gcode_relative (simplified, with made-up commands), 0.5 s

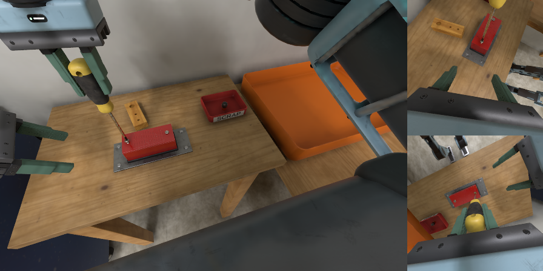R 477 90 221, -4 2 -100, 16 99 1, 31. L 450 205 108, 15 -55 -82, -96 -27 0, 80. Base. Camera 198 -22 400, 56 -17 -81, -30 -96 0

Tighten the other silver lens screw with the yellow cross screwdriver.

T1 G91 G1 X-0.7 Y-0.3 Z-2.1 A-0.4 B0.2 C-58.5 S0.0
